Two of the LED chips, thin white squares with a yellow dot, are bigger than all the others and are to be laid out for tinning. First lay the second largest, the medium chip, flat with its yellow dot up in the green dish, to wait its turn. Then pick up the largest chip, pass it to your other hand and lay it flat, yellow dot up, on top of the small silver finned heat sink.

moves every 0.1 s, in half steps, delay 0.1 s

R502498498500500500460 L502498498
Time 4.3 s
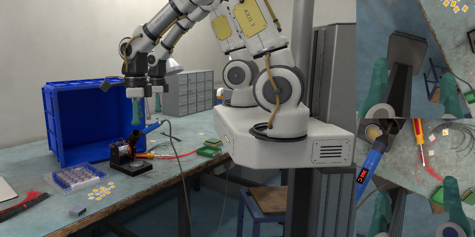C513 R477559552500600500495500600072e529458521 L468550462500600500495500600072e530459431

R508504510500504500460
R520512530500508502460
R532520556502512504500
R542528576502518504500
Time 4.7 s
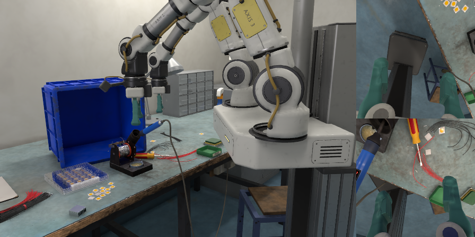C513 R480562558499600500500500600053e529458523 L468550462500600500495500600072e530459431

R548534588502522504476
R552536592502522504500
R550534590504522504500
R550534590504522504500
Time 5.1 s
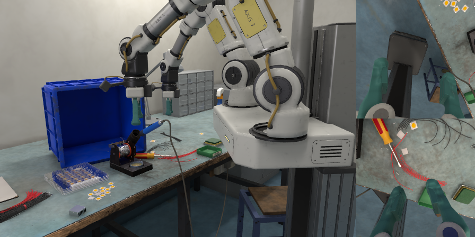C513 R490570577497600501516500599029e526462533 L468550462500600500495500600072e530459431

R550534590504522506500
R552536592504522506500
R550536592502522504500
R550534592502522504500
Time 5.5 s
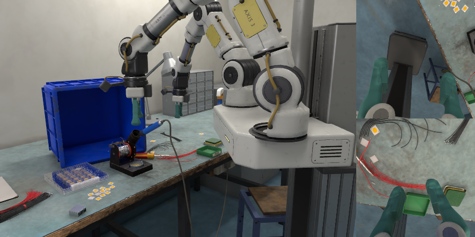C513 R499578596494600503531499595029e526469545 L469549462500600500495500600072e530459431

R550534592504522506500
R550534590504522506500
R548536590504522504500
R548536592504522504500
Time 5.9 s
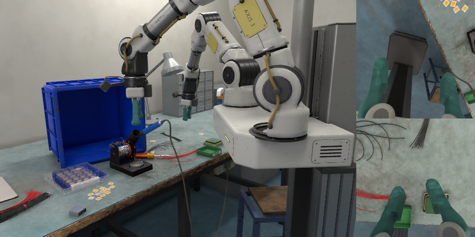C513 R509585615492600505545499589029e529479557 L469549462500600500495500600072e530459431

R548538590504522506500
R548538590504522506500
R548540588504522504500
R546540588504520504500
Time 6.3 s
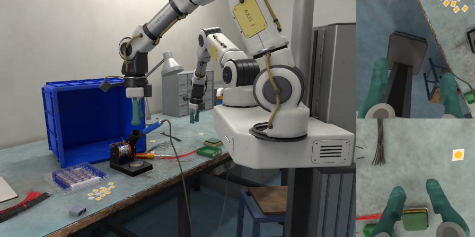C513 R519594633490599508558500581029e533494568 L469549462500600500495500600072e530459431

R542546584504518504500
R536550576504518504500
R524550554502512504500
R508544528
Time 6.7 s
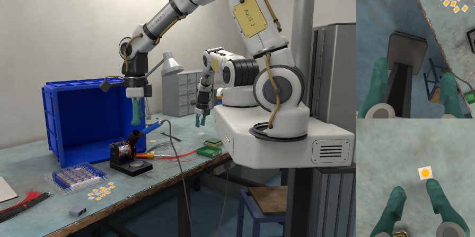C513 R526604649489599509567501574029e538515575 L469549462500600500495500600072e530459431

R500530510
R498512502
hold
R500498498502500500500
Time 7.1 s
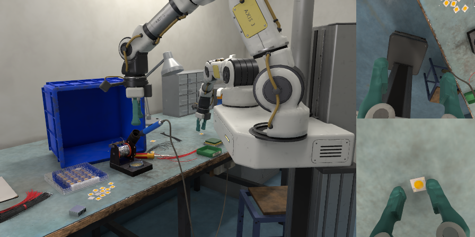C513 R526609650488599510567501574029e539521575 L469550462500600500495500600072e530459431

hold
hold
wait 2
R502494498
hold
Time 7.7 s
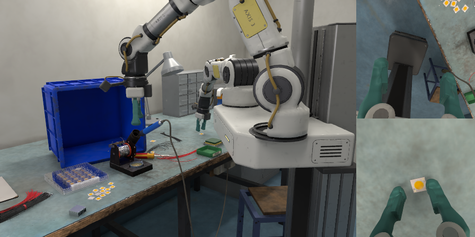C513 R526609650488599510567500574029e539520575 L469550462500600500495500600072e530459431

R502494496
hold
hold
hold
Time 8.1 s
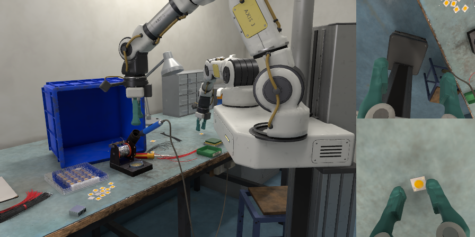C513 R526608650488599511567500574029e539519575 L469550462500600500495500600072e530459431

R502500498
R504502498
R508506500500502500500
R506508500
R504508498
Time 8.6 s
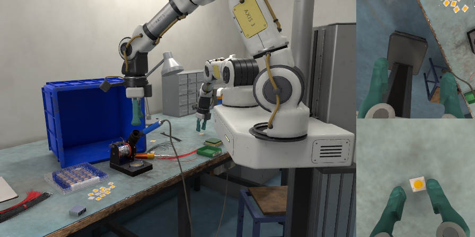C513 R527609650489599510568500573029e539521575 L469550462500600500495500600072e530459431

R502510496
R500510498
R500508498
R502504498
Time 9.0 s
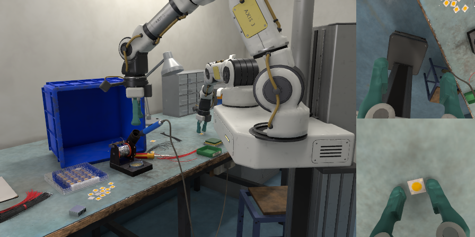C513 R527612650489599510568500573029e540524575 L469549462500600500495500600072e530459431

R502502498
R502502498
R502504498
R500504498
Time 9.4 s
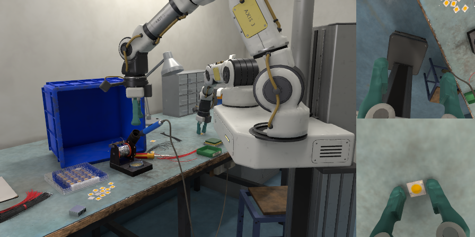C513 R527613650489599510568500573029e540525575 L469549462500600500495500600072e530459431

R500504496
R500504496
R502498498
hold
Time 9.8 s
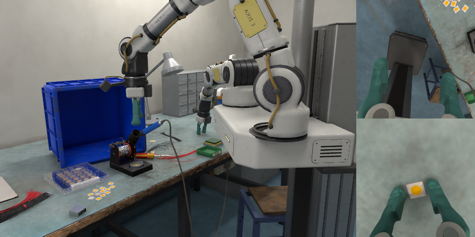C513 R527614651489599511568500573029e540526575 L469549462500600500495500600072e530459431

hold
hold
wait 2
R500496496
R500496496500500500486
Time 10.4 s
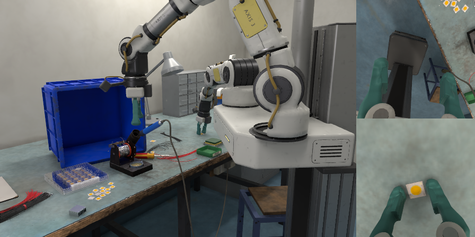C513 R527614650489599510568500573029e540526575 L469550462500600500495500600072e530459431

hold
hold
hold
hold
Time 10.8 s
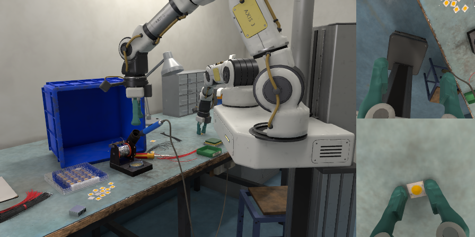C513 R527614650489599510568500573015e540526575 L469549462500600500495500600072e530459431

hold
R502498498
R502504498
R502508498
R502508496
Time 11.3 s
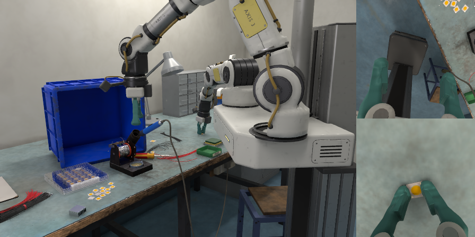C513 R527614651489599511568500573015e540527575 L469549462500600500495500600072e530459431

R502506496
R502498496
R502490496
R500482496
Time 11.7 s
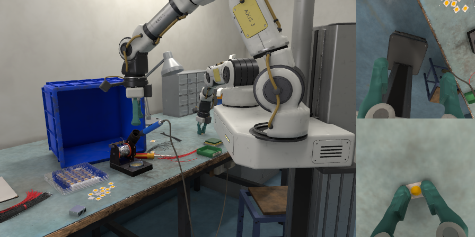C513 R527614650489599510568500573015e540526575 L469550462500600500495500600072e530459431

R500476496
R502480498
hold
hold
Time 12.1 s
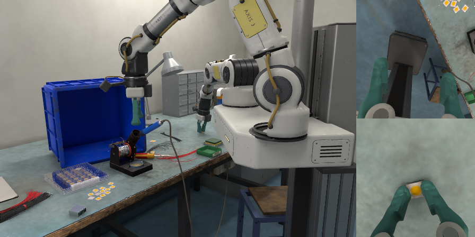C513 R527610650489599511568500573016e540522575 L469549462500600500495500600072e530459431

hold
hold
hold
R498496490
R494498480
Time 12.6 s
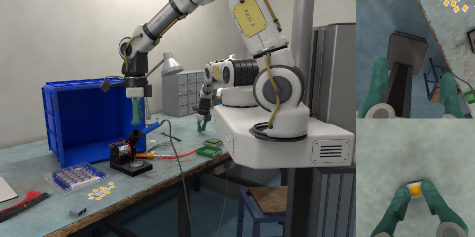C513 R527611650489599510568500573016e539521575 L469549462500600500495500600072e530459431

R490498468
R488496460
R484494448
R480494438
